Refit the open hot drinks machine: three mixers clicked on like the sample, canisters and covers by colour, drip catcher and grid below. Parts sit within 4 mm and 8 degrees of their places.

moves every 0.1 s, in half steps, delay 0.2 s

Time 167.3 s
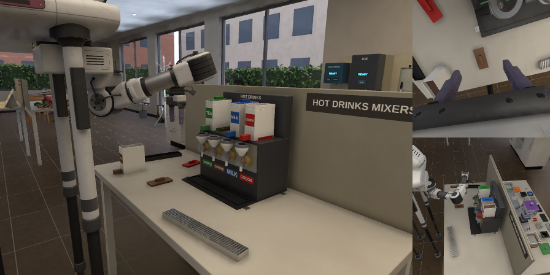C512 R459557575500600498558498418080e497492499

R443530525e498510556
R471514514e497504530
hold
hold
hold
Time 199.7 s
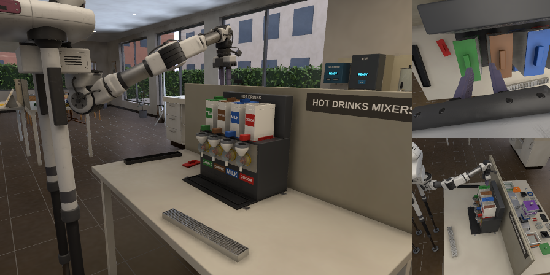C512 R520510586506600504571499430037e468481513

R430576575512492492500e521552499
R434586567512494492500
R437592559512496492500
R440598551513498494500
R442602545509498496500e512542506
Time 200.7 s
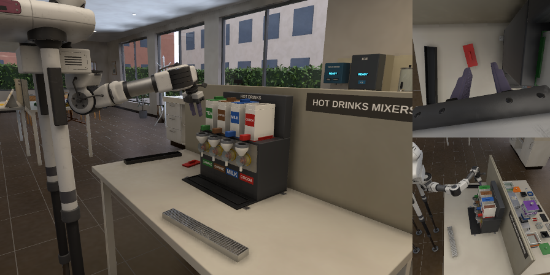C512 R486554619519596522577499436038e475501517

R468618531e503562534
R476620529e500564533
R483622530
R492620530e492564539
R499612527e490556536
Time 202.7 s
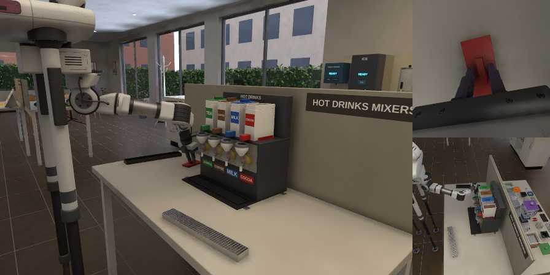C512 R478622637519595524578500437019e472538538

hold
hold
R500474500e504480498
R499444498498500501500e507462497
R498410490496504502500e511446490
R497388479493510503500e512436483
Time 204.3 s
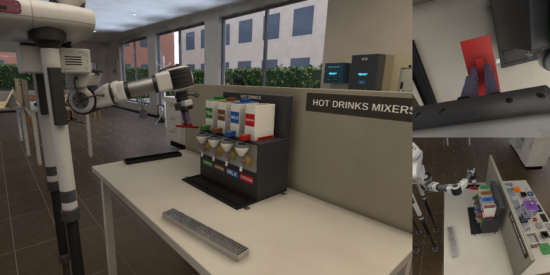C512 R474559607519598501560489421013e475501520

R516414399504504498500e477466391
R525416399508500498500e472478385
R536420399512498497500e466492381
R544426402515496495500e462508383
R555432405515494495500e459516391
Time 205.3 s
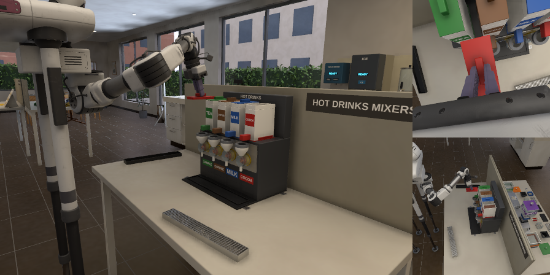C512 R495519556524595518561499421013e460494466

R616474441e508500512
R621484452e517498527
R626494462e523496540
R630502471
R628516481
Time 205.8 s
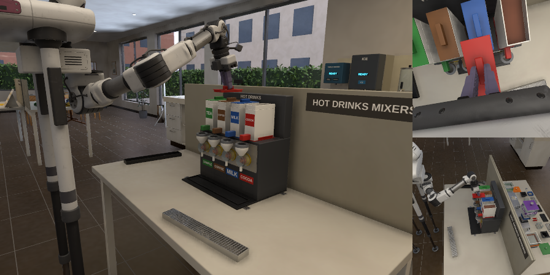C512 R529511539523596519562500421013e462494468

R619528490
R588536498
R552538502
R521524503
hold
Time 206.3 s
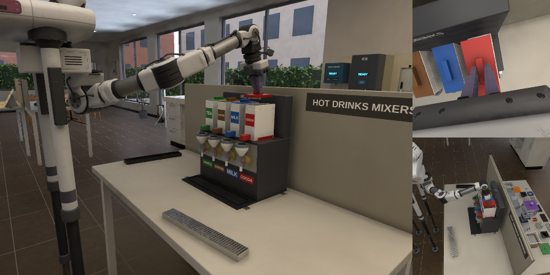C512 R555518536523595519562500421013e470497483

R501502502
hold
R501502502
R499514503e500504496
R499526503e497508488
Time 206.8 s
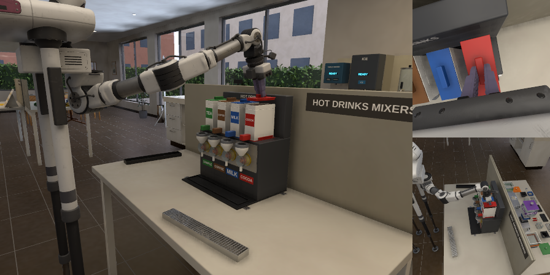C512 R556519536524595519562500421013e470498484

R500528500
R500522500
R500516500
R498512501
R498508501
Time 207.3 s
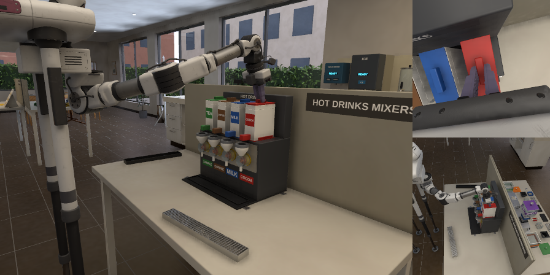C512 R556526536524595519562500421013e470501481

hold
hold
R500502500
hold
hold
hold
R500500500
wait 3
R500500500500500500515
R500502500
R502504499
R503504501
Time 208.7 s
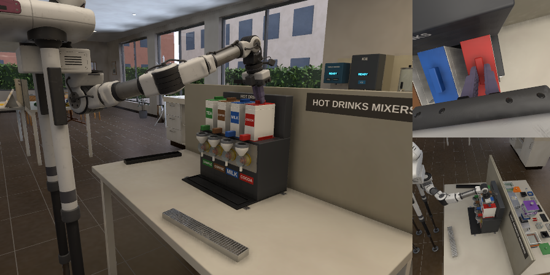C512 R555526536524595519562500421013e470501481

hold
hold
R500500500
R493480494
R484456485501502502500
R467448463501516506500
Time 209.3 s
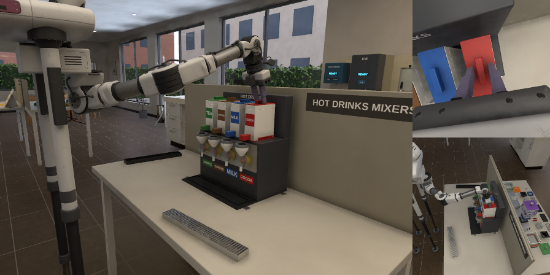C512 R555526536524595519562500421028e470500481

R454458444500526513500e477470465
R467478458499520512500e478472473
R488492484e483470488
R498502496500502500540e488472493
R478514468499516507540e476486467
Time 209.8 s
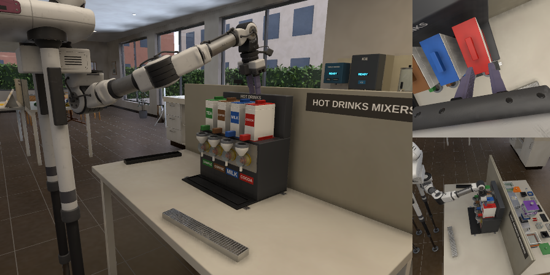C512 R547516527520597516551503414028e466495475

R449534429499536516540e463500436
R434554407500544518540e453514414
R434568407499542516540e448524414
R437578413498540514527e446532419
R437586415499538512500e443536423
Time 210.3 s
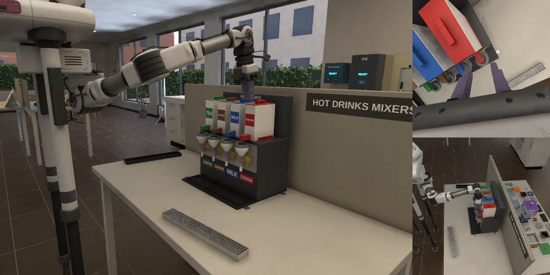C512 R537524512514599510527506404050e455494458

R439590418499536512500e440536429
R440594420498534510500e441540437
R443596423498532510500e443540445
R444598425499532507500e440542449
R445600426499534507500
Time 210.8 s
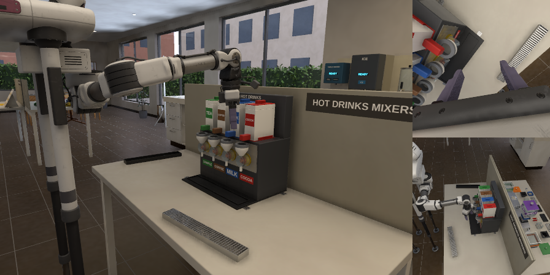C512 R522545492507600505495506400070e442502443

R446602428499534507500
R450602431498534505500
R452604432498534505500
R453606434498536505500
R454608436497538504500
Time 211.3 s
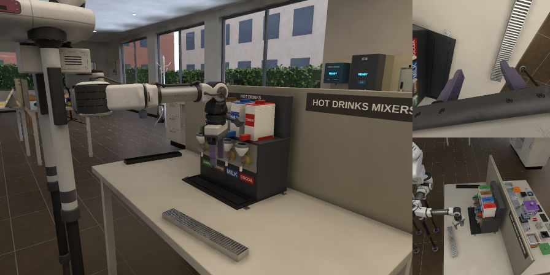C512 R506575471502600503461503408070e423518429

R459608442497538504500e454550486
R467608449499536503500e465544492
R478594464498526501500
R489572481498512501500
R495538494498504501500
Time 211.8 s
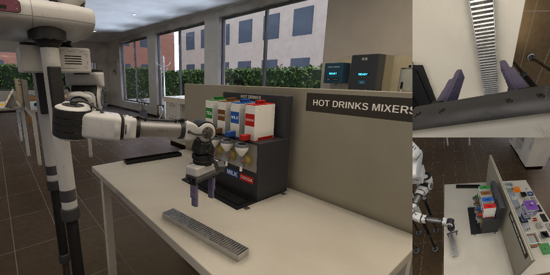C512 R495604456499600501433500426070e412531426

R499512498
hold
R500500500
R500502500
R501524502
R502550504502500499484
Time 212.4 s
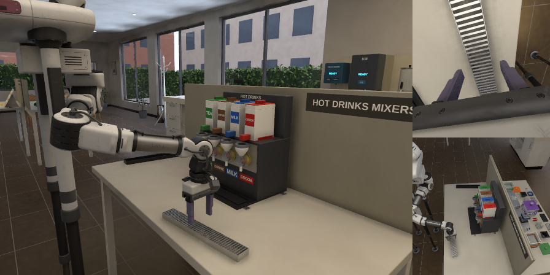C512 R495611455499600500430500428070e412534426

R501552502
R502536499
R500518500
hold
hold
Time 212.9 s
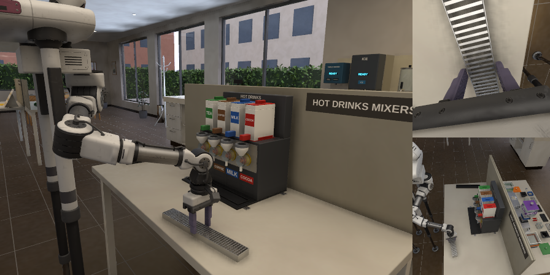C512 R495621456500600501430501428054e413540428

R500498500500500500460
R500498500500500500460
R500498500500500500490
R500498500500500500490
R500498500500500500490
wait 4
R501478502e503480496
R498458510
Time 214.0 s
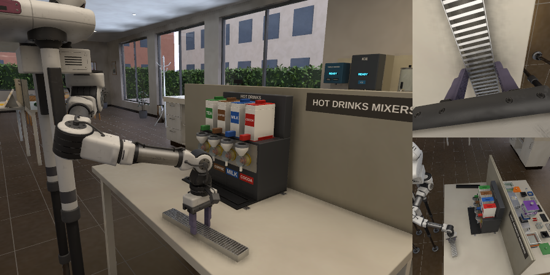C512 R495621456500600501430501428052e413540428

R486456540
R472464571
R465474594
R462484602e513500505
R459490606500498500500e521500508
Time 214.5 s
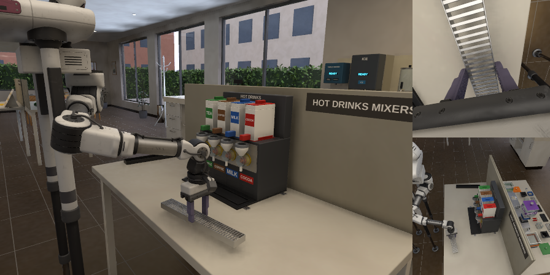C512 R491612466500600501430500428052e412536427

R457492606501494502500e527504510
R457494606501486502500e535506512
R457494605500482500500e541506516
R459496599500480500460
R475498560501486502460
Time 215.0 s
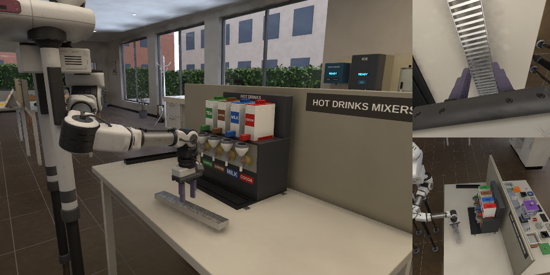C512 R480610494500600500435500424042e420537430

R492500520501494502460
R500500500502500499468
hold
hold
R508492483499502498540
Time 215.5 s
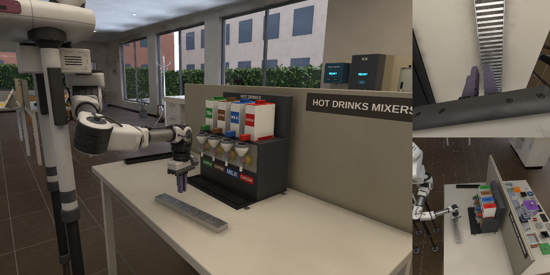C512 R475609504500600500441500419003e424538432

R516484464501504497540
R524488442501512497540
R530502433502518499540
R523516447499516503540
R510524469498510505540
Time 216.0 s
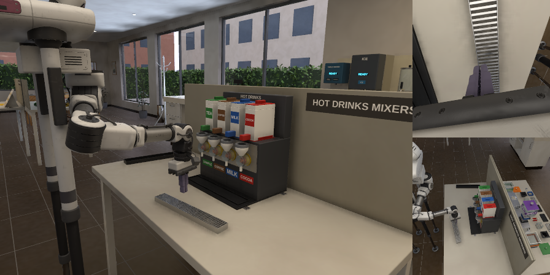C512 R479607495502600501436502423016e418537429

R503518488499504503532
hold
R500500500
hold
R500504500
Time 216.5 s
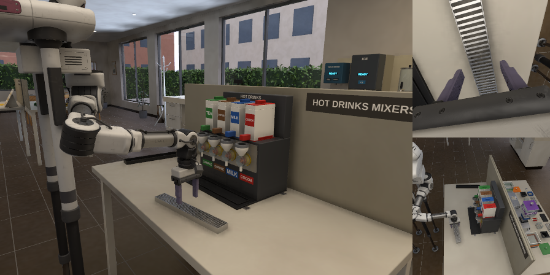C512 R481611490499600501432500427070e417538429

R501528502e504508503
R501552502500502500484e506522508
R501550502e503522507
R502532499
R500514500
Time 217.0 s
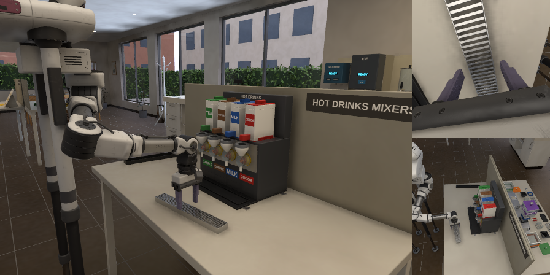C512 R482618490499600501431500428069e417540430

hold
hold
R500500500500500500460
R500500500500500500460
R500500500500500500490
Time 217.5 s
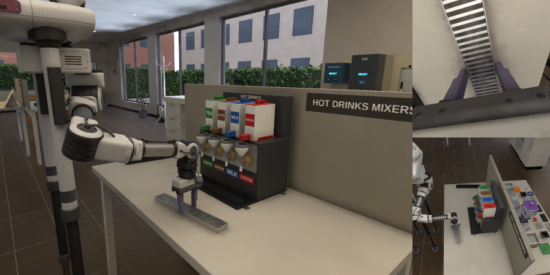C512 R482621490500600501431500428052e418542430

R500500500500500500490
R500500500500500500490
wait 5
R499476503
R496454511500498500500
R485448538500488500500
R468456568500480500500e530480508
R461468591500476500500
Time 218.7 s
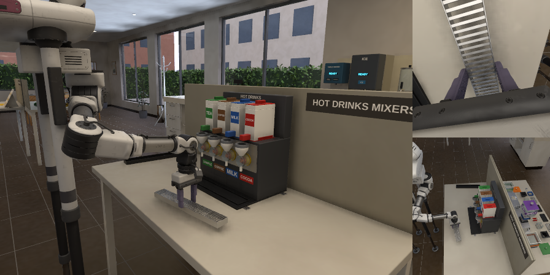C512 R481615492500600501432500427052e418541430

R457482600500474500500
R456490603500474500500
R454494604501476502500e568512541
R455494606501478502500
R457496605500478500500
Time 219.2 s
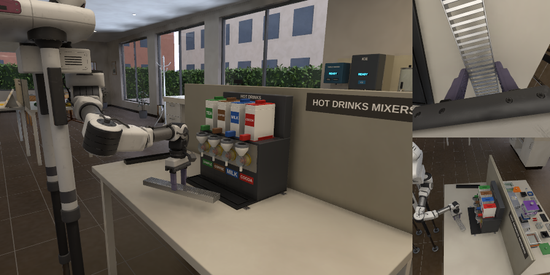C512 R470609516500600500450500413052e429540435

R457498605500480500500
R457498606500480500500e579522582
R457498606503480501500e573520589
R459500606503482501500e568522596
R459500606500482500500
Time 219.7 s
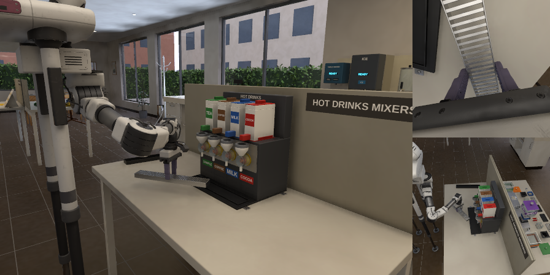C512 R458608544500600499468499405052e450545453

R459498606500482500500
R459498606500482500500
R461498605502482499500e539512619
R461498605502482499500e531506621
R460498607503482501500e522506620
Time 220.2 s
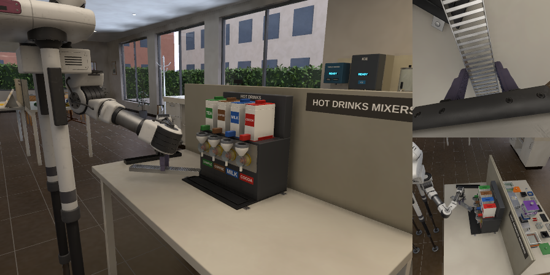C512 R447608572499600499485499401052e466552482

R460498607501480502500e513506620
R462498607500480500500e504502620
R462496607502480499500e496496617
R464496606502480499500e490492613
R465496607502480499500e482490612
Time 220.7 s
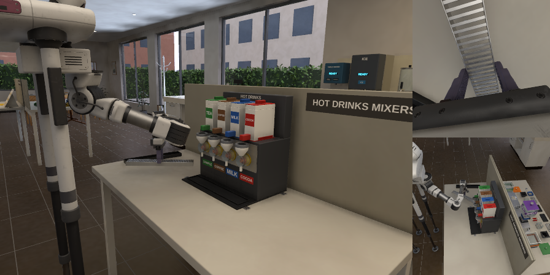C512 R436608604499600499504499400052e471553522

R465496607502478499500e476486609
R466496607502478499500e468486606
R469496608500476500500e462482602
R469496608500474500500e455480601
R469496608503472501500e451478596
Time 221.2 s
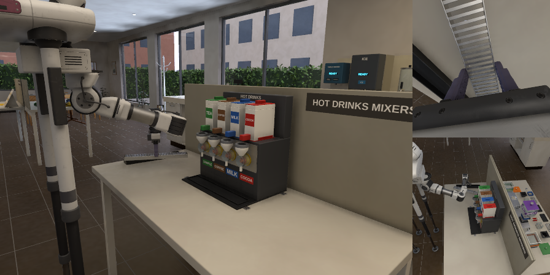C512 R427608629499600499522499403052e466550546

R468500606503468501500e443480591
R473504601502466499500e436482585
R481516577502474499500e444492564
R490524549502484499500e462500536
R500516524502492499500e483500515
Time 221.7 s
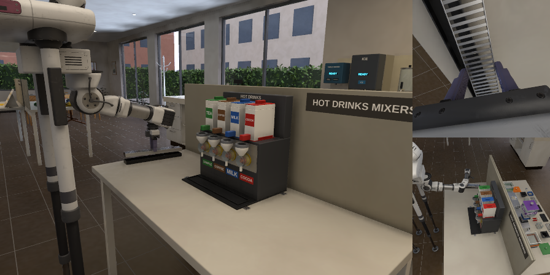C512 R418610658499600498550499414052e447545575

R503504507
hold
hold
R494506501499500503500
R484512503498500505500
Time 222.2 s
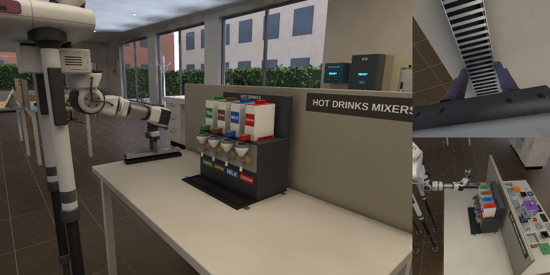C512 R417612661499600499553499415052e445545577

R486516502498500505500
R499516503
R518512509
R527508516
R519508513501500497500
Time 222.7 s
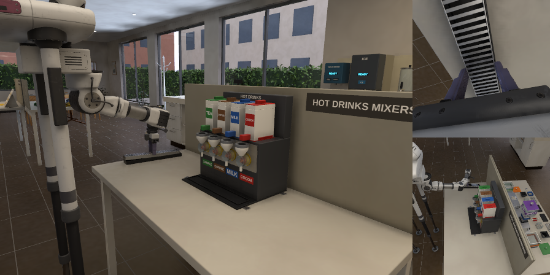C512 R415616662496600498553500415052e443547578

R506510504503500496500
R500514500505500496500
R499514498503500496500
hold
hold
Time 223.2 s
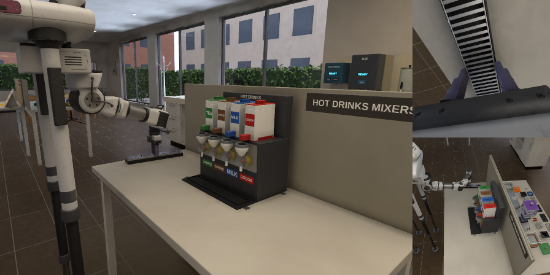C512 R419620664498600500553500415052e442548578

hold
R500502500500500500512
hold
hold
hold
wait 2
